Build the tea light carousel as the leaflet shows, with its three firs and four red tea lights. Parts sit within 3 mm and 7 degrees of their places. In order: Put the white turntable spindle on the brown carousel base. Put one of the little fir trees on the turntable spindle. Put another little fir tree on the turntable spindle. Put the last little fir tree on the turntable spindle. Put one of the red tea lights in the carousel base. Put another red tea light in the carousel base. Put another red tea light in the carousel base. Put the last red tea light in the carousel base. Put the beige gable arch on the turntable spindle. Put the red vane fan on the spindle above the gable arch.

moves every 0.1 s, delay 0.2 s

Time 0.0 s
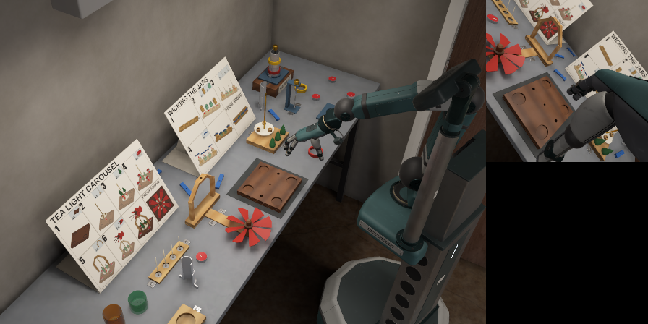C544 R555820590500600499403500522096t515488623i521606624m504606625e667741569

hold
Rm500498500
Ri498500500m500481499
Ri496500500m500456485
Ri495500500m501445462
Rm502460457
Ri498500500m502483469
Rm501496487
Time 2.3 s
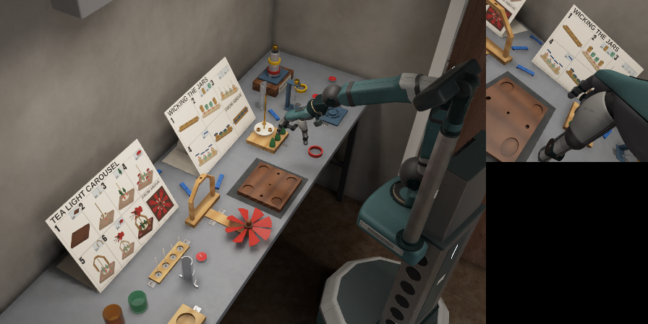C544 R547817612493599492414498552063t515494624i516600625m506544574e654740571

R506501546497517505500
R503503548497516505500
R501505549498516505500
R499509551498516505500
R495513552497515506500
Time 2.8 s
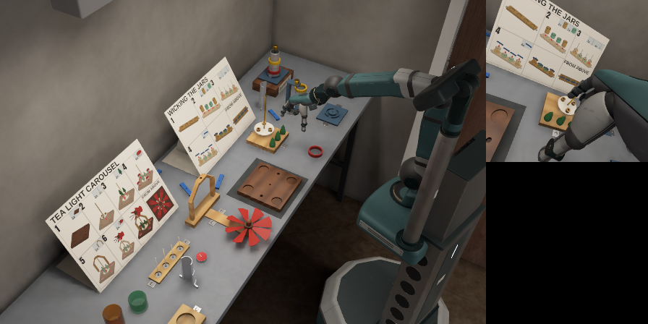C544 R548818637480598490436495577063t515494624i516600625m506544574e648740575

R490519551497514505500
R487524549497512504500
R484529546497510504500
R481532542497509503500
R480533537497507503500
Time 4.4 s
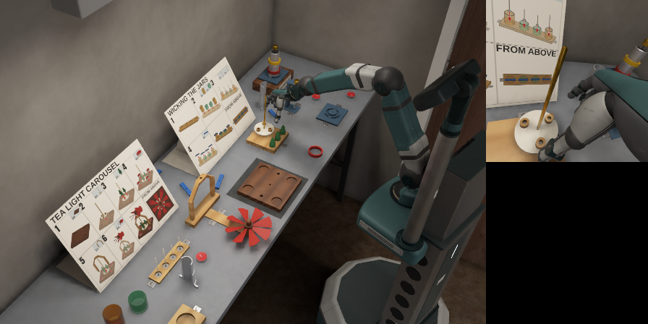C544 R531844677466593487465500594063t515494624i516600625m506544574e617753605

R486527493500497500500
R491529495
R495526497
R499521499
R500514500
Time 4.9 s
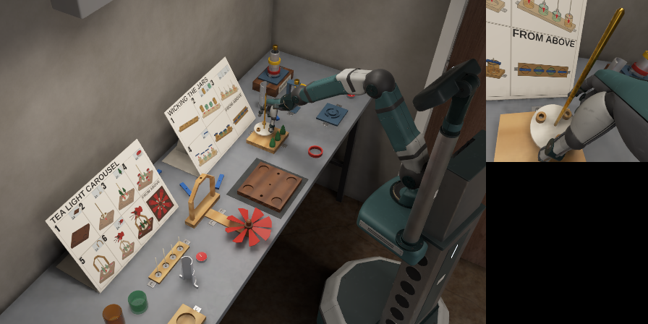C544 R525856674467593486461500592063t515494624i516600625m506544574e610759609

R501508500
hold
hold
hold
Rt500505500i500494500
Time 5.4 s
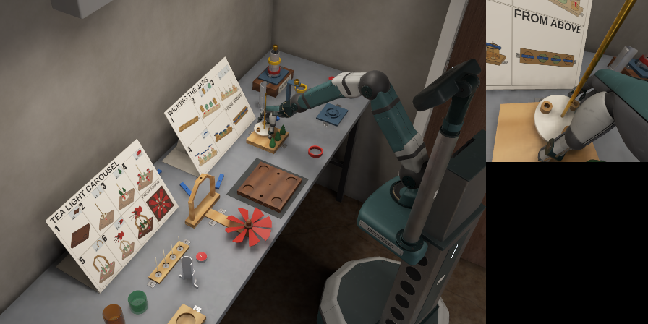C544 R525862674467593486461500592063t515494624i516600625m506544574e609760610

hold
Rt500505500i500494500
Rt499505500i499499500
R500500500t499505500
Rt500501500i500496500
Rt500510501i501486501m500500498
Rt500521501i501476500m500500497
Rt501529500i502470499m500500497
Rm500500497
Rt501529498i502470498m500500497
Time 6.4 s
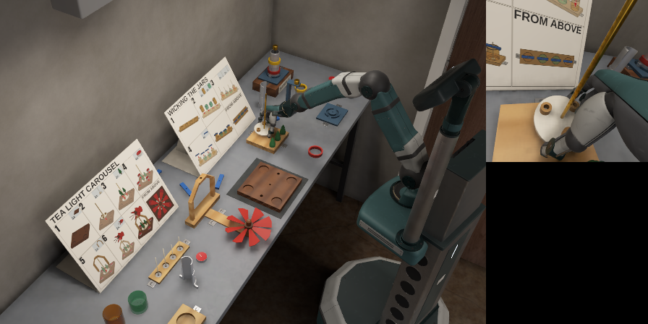C544 R525861674467593486461500592054t515500624i515593625m506544573e609760610

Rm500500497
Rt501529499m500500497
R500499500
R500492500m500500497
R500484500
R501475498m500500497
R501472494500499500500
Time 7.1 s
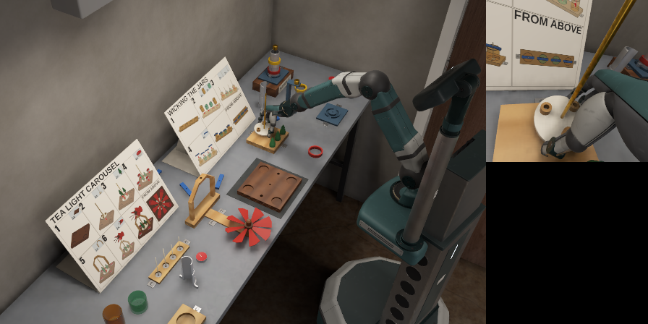C544 R525861674467593486461500592053t515500625i515592625m506544567e610760609

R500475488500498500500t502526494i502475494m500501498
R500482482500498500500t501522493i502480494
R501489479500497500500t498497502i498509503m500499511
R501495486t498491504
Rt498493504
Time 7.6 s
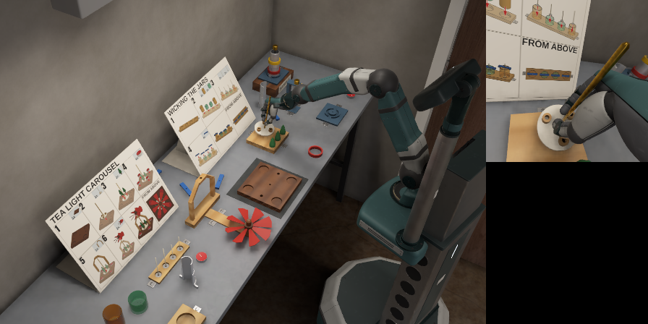C544 R525848669467593485459500591000t517537620i518554620m506545563e614754604

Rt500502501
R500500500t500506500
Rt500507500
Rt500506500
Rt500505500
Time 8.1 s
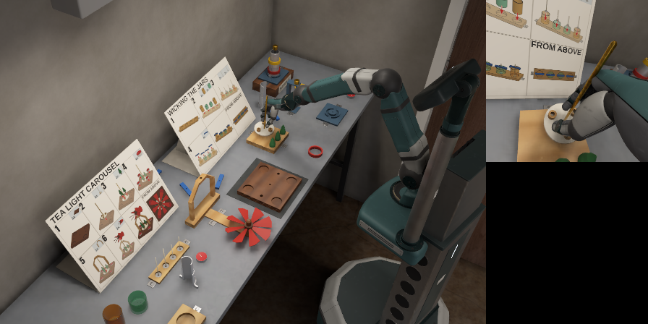C544 R526847666468593485457500591009t515533625i515570626m506543574e616753602

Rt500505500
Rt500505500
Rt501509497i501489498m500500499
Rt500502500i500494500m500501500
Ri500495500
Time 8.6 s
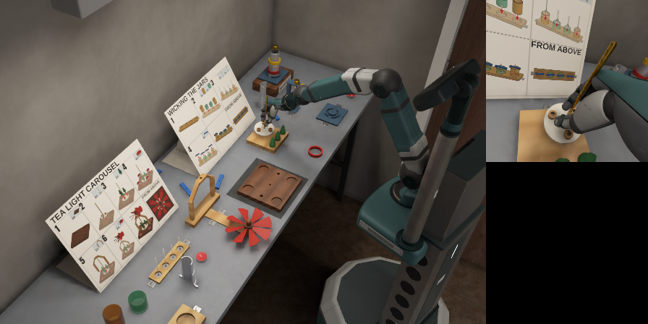C544 R526847666468593485458500591000t515542625i515570626m506543574e616753602

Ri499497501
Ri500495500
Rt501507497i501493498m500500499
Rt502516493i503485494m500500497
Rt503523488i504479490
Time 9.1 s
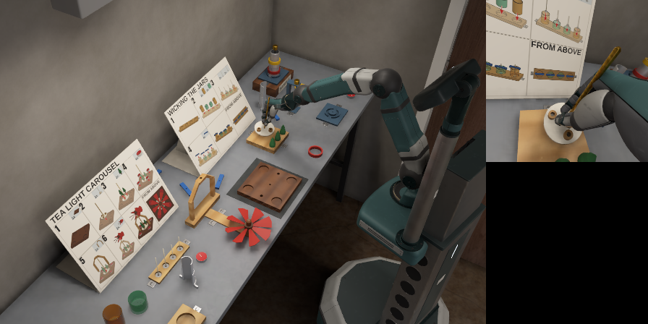C544 R526847666468593485458500591000t515543625i515562626m506544574e616752602

Rt502517492i503484493m500500497
Rt500509496i500491497m500500497
Rt499500499i497500499m500500497
Rt499496500i497503500m500500497
R500500501t499493501i499505501
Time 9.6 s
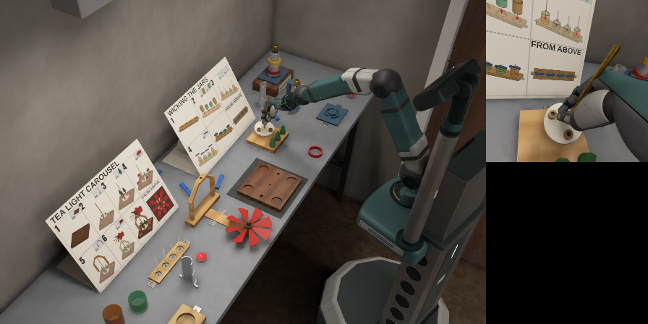C544 R526847666468593485458500591000t516548622i518558624m506544570e616753602

R500500503t499477505i498518504m500500502
R500500504t500457503i499531503m500499505
R499500505500501500500t500454500i499535499
R499500505m500499504
R499500505m500500502
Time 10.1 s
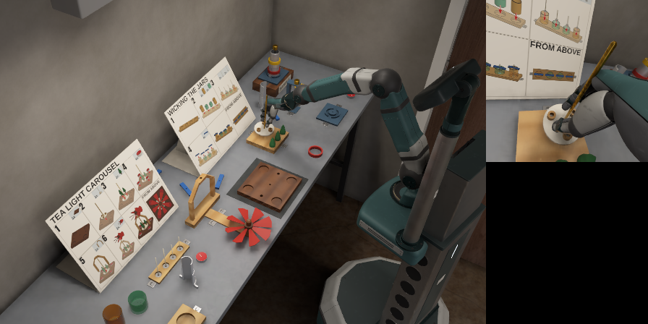C544 R525847667468593485458500591033t515516627i515585628m506543571e615753602

R499499504
R499499504
R499500504
R500501505500501500500i500499500
R501501505t500501500
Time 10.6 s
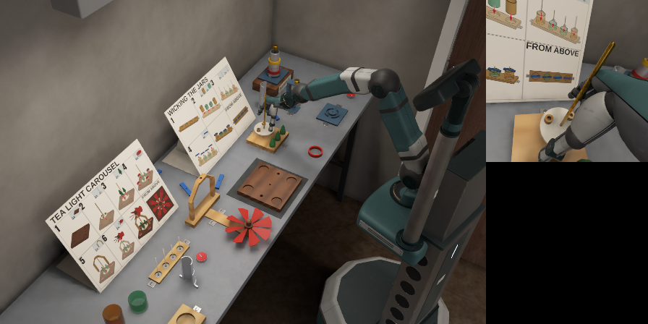C544 R525847669468593485458500591064t515493624i515601625m506543574e615754603

R502502504
R503503504500501500500
R503504503
R503504503
R502504502501500501500
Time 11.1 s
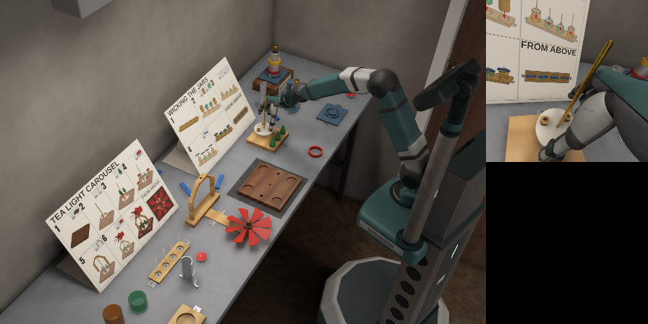C544 R525848671467593486460500592062t515494624i515600625m506543574e614754604

R501505502
R500506502501500501500
R500506501
R500506501501499500500
R500506501502499500500
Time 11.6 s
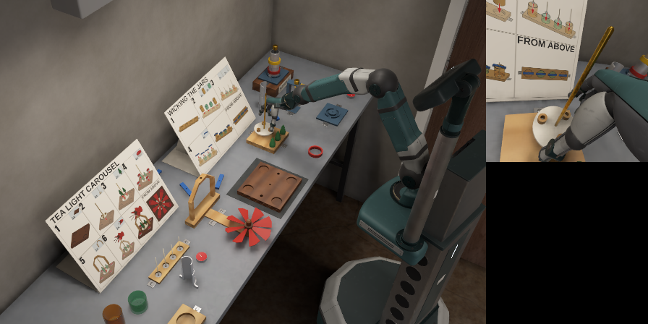C544 R526851673466593487460498592062t515494624i515600625m506543574e614755605

R499506501
R499506501501500501500
R499506501501500501500
R500505501
hold
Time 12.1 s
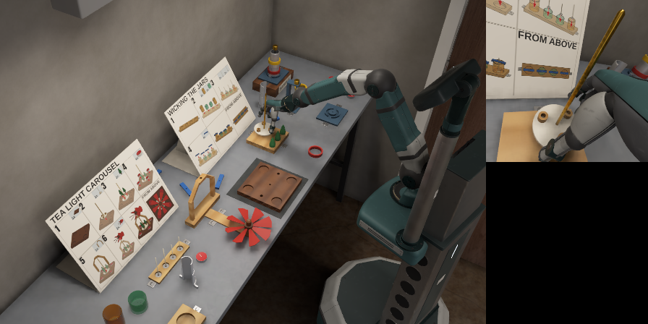C544 R526854673466593489459496591062t515494624i515600625m506543574e613756606

R500500500
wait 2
R500504501499500499500
R499509502498501499500
R499512502497502499500
R499512502497502499500
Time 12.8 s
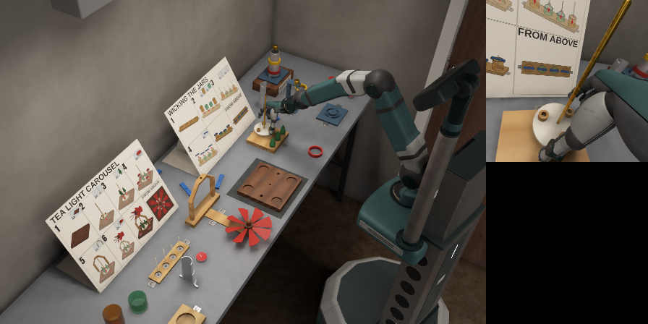C544 R525856673466593488459497591062t515494624i515600625m506543574e611758608

R499510501
R500509500
hold
hold
R500500501
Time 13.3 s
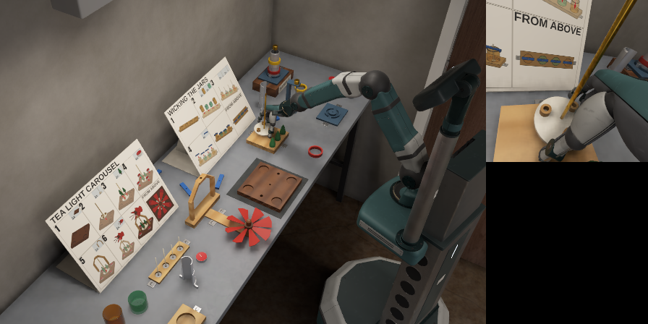C544 R525861674467593486461500592062t515494624i515600625m506543574e609760610

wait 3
Rt500505500i500495500
hold
Rt500505500i500495500
Rt500505500i500495500
Rt500506500i501500500
Rt500502500i500499500
Rt500512501i501489501m500500499
Rt500521501i501477501m500500497
Rt501529499i502471499
Rt501529499m500500497
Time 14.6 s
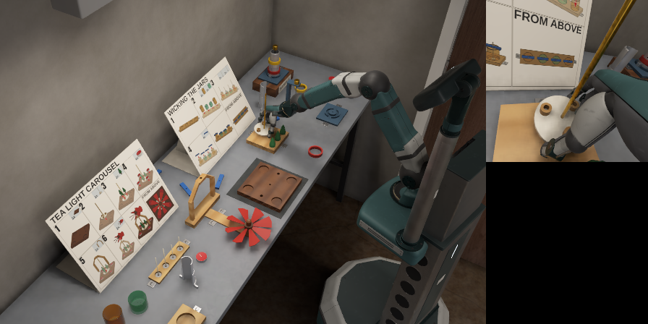C544 R525861674467593486461500592053t515500624i515593625m506543573e609760610

Rt501530499i501471499m500500497
Rm500500497
Rm500500497
hold
Rm500500497
R500498500
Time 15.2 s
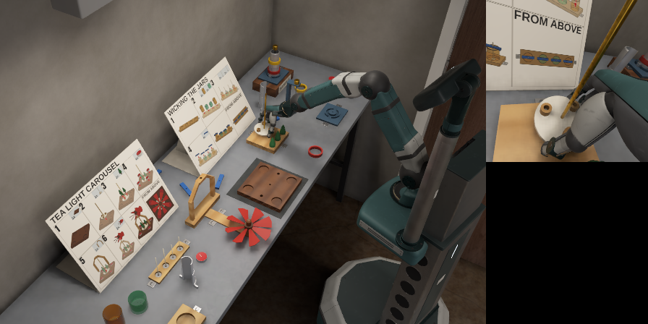C544 R525861674467593486461500592053t515500624i514592626m506543567e609760610

R500494500m500500497
R500490500
R501489500
R501492500m500501499
R500496500
hold
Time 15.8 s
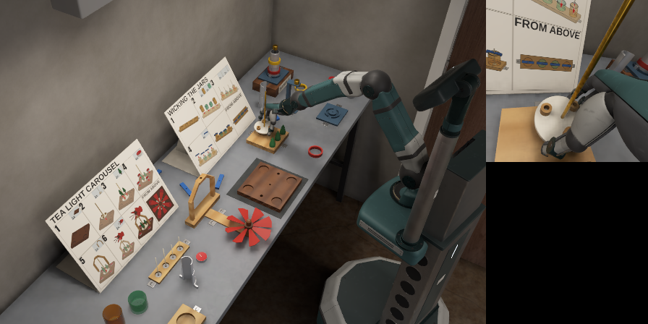C544 R525858674467593486461500592052t515501624i514592626m506543564e610759609

hold
R500499500
R500495500
R500487500
R501481495500499500500
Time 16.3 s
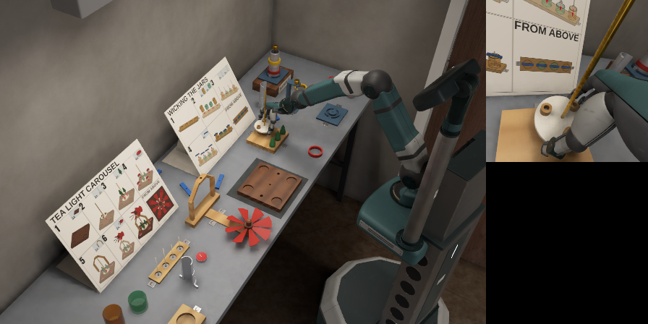C544 R525857674467593486461500592053t515501624i514592626m506544563e611758608

R501479486500498500500
R501481474500496500500
R501483462500495500500
R502486455500494500500
R502490451500493500500
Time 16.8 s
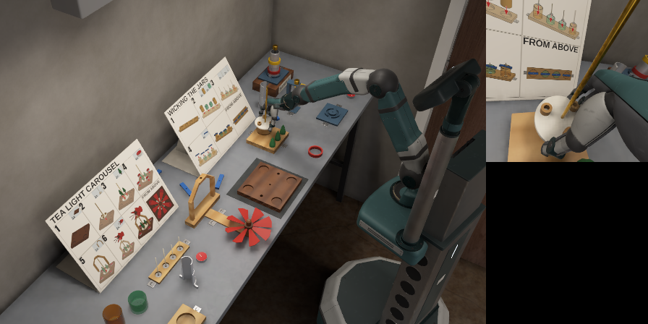C544 R525848666467593485458500591053t515501624i514592626m506544563e616752601

R501494450499492499500
R501496450499492499500
R501498450500492500500
R501500449500491500500
R500502448499491500500
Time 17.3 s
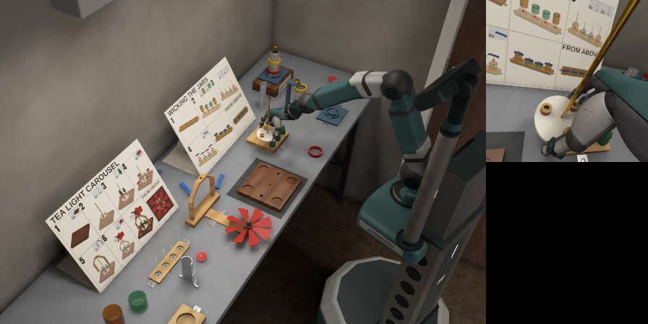C544 R527844642470593481446500584053t515501624i514592626m506544563e623746589

R500505449499491500500
R501509449499490499500
R500512450500490499500
R500515452499490500500
R501517455499491500500
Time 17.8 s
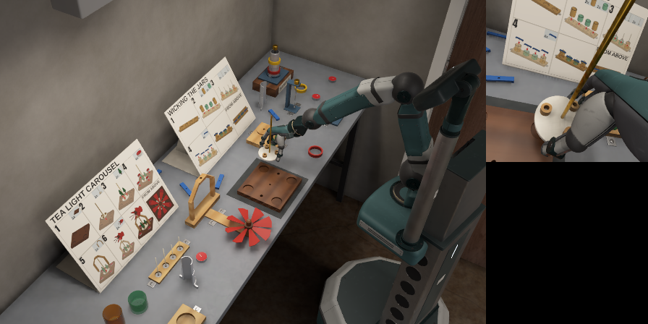C544 R528846618473593477434500575053t515501624i514592626m506544563e627744583

R501516462499493500500t500529498i503471498m500501500
R500513472499494500500
R500508483
R500503492
hold
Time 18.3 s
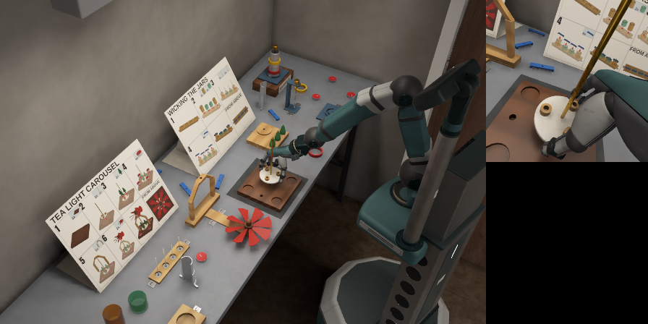C544 R528854598477593473424500565053t514500624i515592626m506545563e625744580

hold
hold
R499501499t502529499
R499503500
R499505500
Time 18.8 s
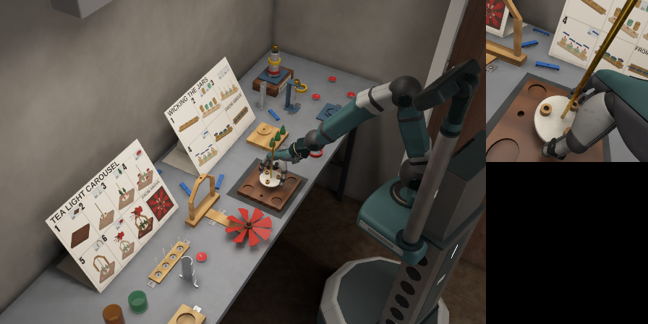C544 R528855596477593472423500564053t514500624i516592626m506545563e624744580

R500505500
R500505500t503530499
R500504500
R500504500
R500503500
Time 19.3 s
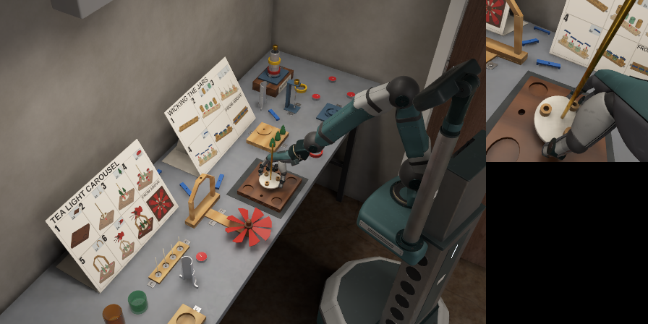C544 R528857596477593472423501564054t514500624i516592626m506545563e622745580

R500504500
R501505500
R501505500
R500505500
hold
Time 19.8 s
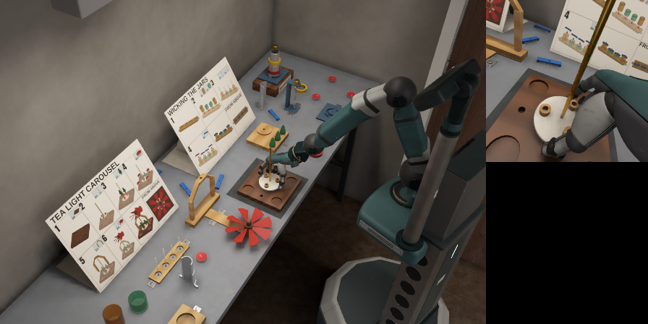C544 R528859596477593472423500564053t515500624i516592625m506545563e621745581

R500501500t503529499i501472499
hold
hold
Rt501516501i500484501
Rt499501500i500498500
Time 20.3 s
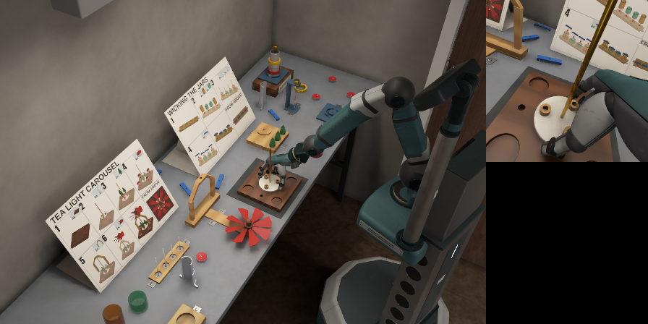C544 R528861596477593472423500564053t516500624i515592625m506545563e620746581

Rt499498500i501502500
Rt499496500i501504500
Rt500494500i501506500m500499502
Ri500505500m500499506
hold
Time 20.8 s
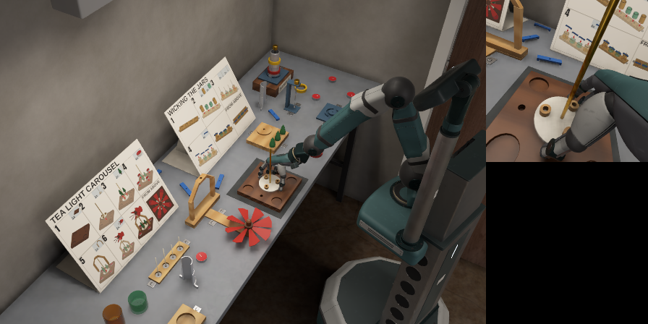C544 R528861596477593472423500564058t515497624i515595625m506545563e620746581

Rm500500506
Rt500501500m500500505
Rm500499505
hold
hold
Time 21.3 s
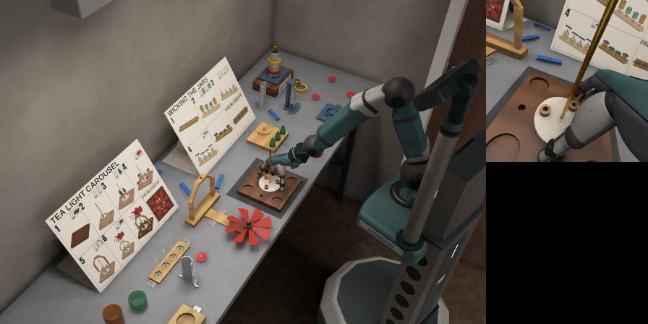C544 R528861596477593472423500564064t515493624i515601625m506544572e620746581

R501493501
R503485503
R508476509500502500500
R513471515500504500500
R516471518500505500500
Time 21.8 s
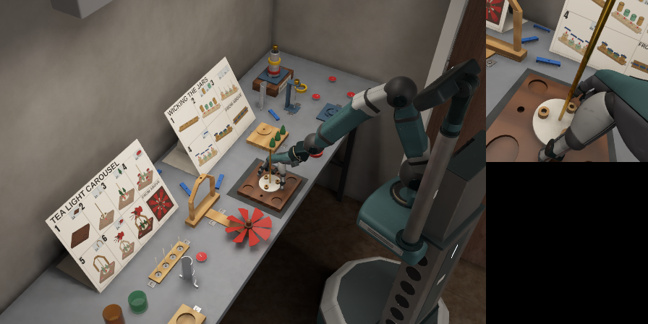C544 R529857597477593473424500565063t515494624i515601625m506543574e625744580

R517475519500505500500
R513482516500505500500
R509488512
R505494507
hold
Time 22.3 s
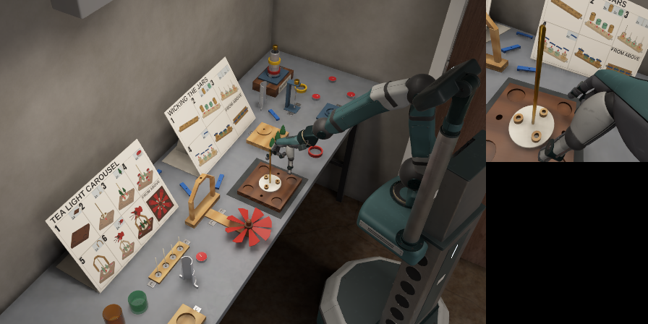C544 R536845605474593474429500571063t515494624i515601625m506543574e636741578

R501500501500500500500
hold
hold
Rt500499500i501501500m500500504
Rt500497500i504503500m499502521
Rt500496499i507504499m498523542
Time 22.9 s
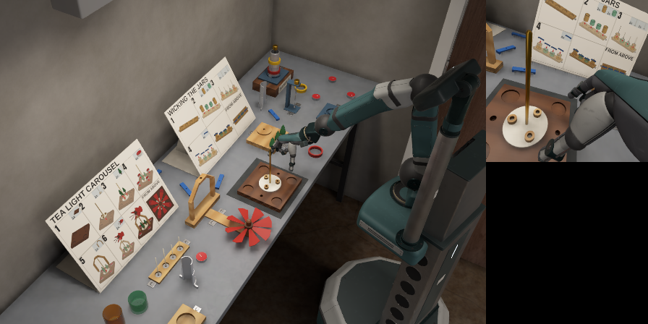C544 R537843607474593475430500572063t515494624i515601625m506543574e638741578

Rt500496499i507504499m500555544
Rm501553527
Rm502536509
Rm501518500
hold
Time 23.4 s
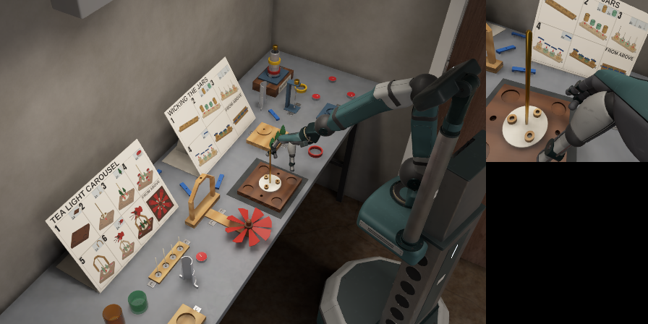C544 R537843607474593475430500572095t515489623i523604625m506594626e638741578

R500500501t500505501i500494500m500495499
R500499503501499500500t500511501i500488500m500489499
R499498507503498500500t500515501i500488500m500488500
R499496511506496500500t500513500i500489500m500488500
R499495514508495499500t500511500i500487500m500488500
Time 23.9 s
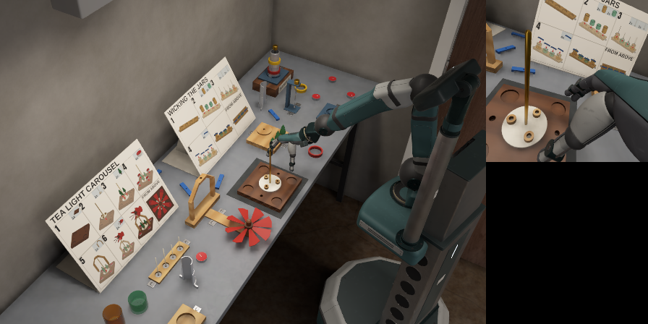C544 R537843607474594476430499571089t515494624i523597626m506598625e638741578

R499494517509494499500t500512500i500488500m500488500
R498495519509494499500t500512500i500488500m500488500
R498496519509494499500t500511500i500495500m500490500
R499497518510494498500t500503500i500495500m500495500
R499497519510493498500t500502500m500497500
